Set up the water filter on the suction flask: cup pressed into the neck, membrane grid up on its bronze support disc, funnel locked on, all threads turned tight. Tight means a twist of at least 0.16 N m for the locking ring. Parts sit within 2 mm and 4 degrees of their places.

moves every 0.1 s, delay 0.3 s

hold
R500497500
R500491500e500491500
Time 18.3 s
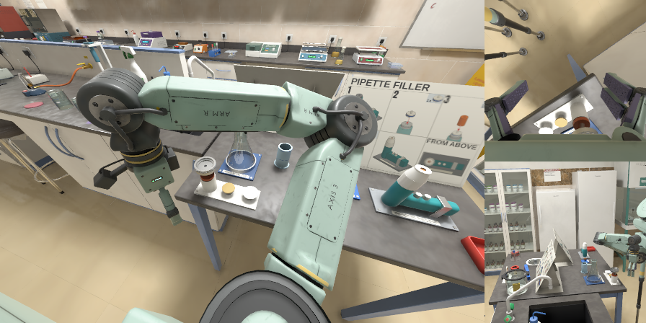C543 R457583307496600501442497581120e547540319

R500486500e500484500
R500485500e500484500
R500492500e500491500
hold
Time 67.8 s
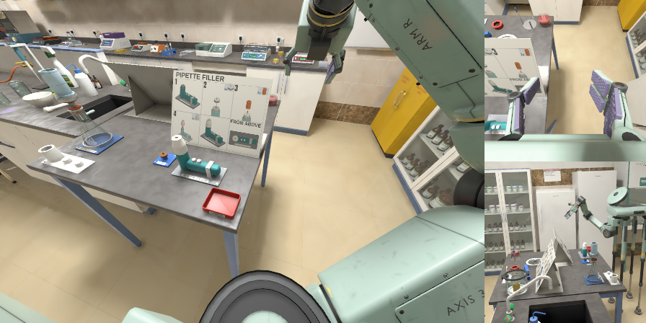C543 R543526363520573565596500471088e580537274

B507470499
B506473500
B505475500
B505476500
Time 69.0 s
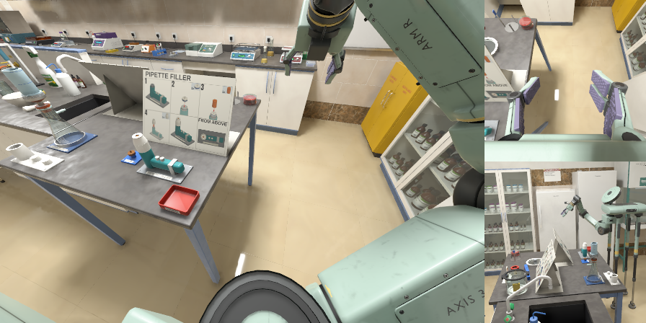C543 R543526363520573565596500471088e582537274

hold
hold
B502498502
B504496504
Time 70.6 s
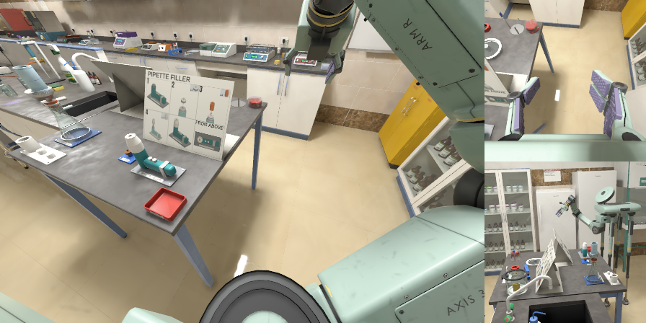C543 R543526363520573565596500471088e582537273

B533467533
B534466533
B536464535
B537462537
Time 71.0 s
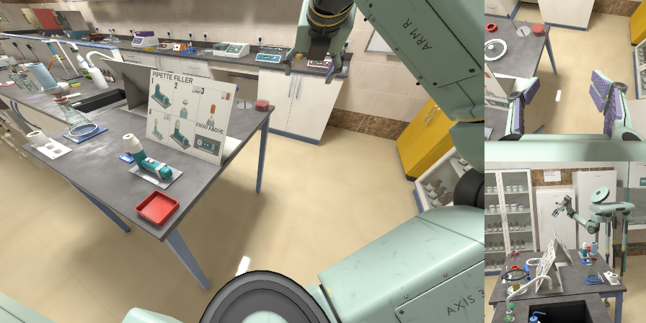C543 R543526363520573565596500471088e581537272

B538461538
B540460539
B541460540
B543458542
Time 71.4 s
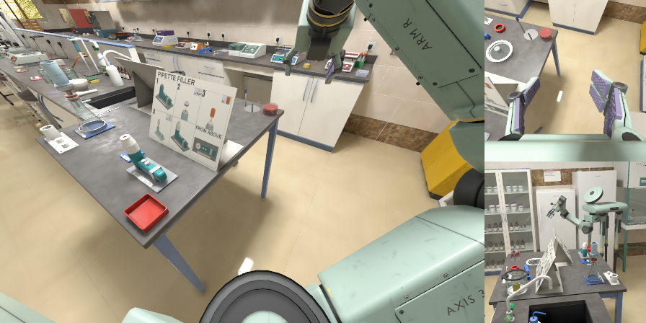C543 R543526363520573565596500471088e581537272

B544457543
B544456543
B545455544
B546454545
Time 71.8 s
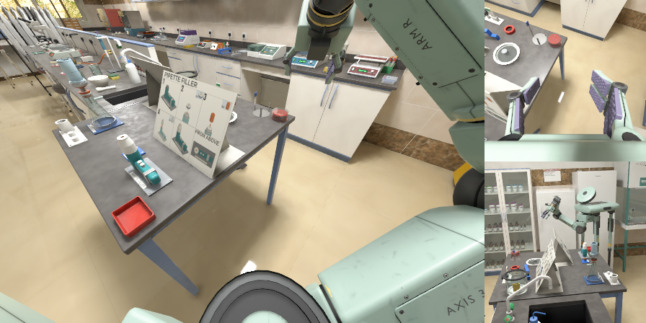C543 R543526363520573565596500471088e581537272

B545455544
B545455544
B546455545
B546455545
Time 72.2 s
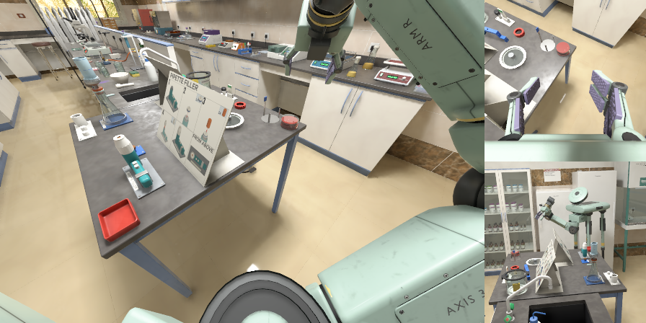C543 R543526363520573565596500471088e580537271

B546455545
B546455545
B544456543
B544456543
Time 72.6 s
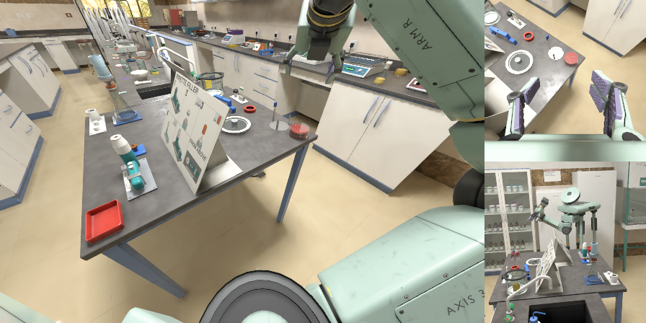C543 R543526363520573565596500471088e581537271

B544456543
B544457542
B542459541
B540460540
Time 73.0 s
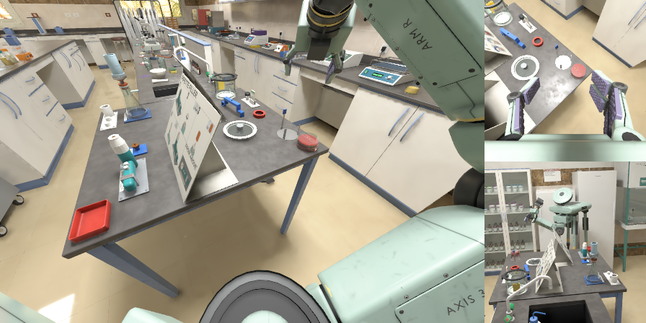C543 R543526363520573565596500471088e581537272

B540460540
B538462537
B536463535
B535465534
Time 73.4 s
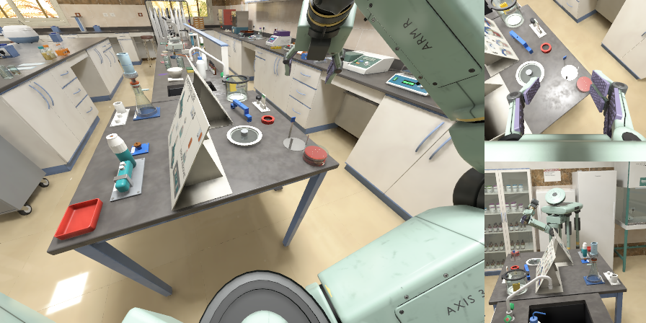C543 R543526363520573565596500471088e581537272

B534466534
B533467532
B530469530
B528471528
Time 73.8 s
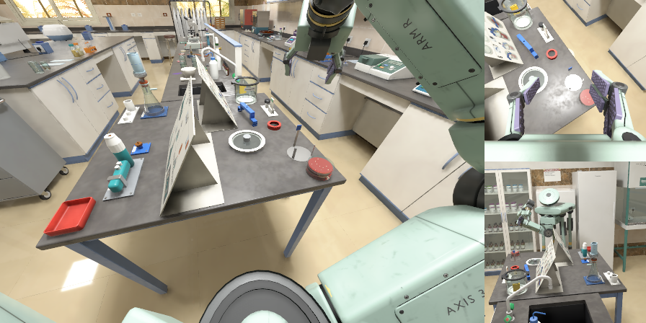C543 R543526363520573565596500471088e581537272

B526473526
B524475524
B522478522
B520480520
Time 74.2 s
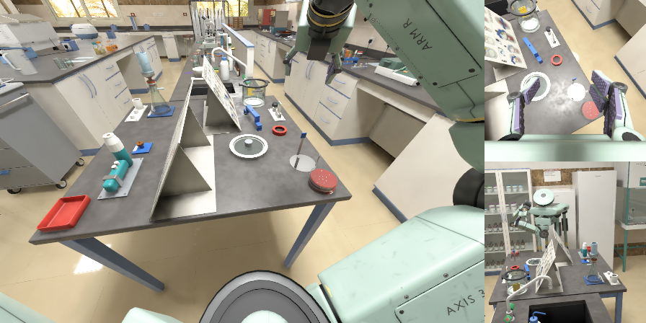C543 R543526363520573565596500471088e581537273

B518482518
B515484515
B513486513
B510489510
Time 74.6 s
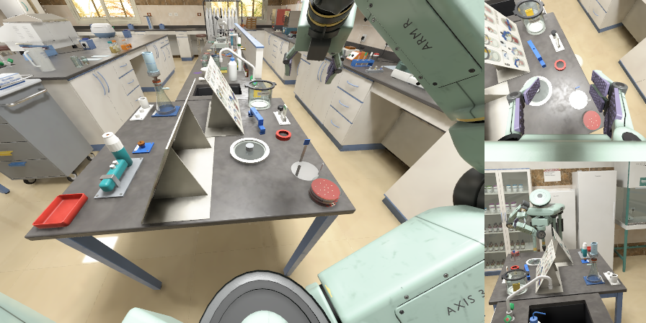C543 R543526363520573565596500471088e582537273

B508491508
B506494506
B504496504
hold
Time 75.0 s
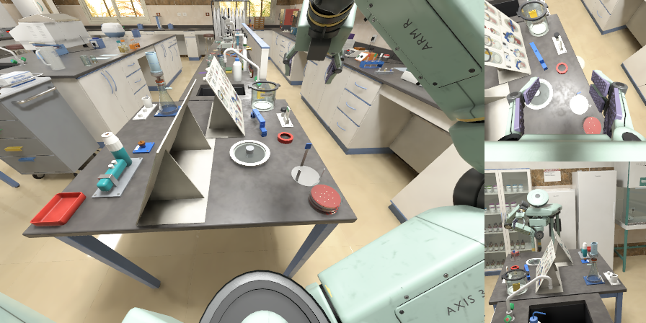C543 R543526363520573565596500471088e582537274

hold
hold
hold
hold
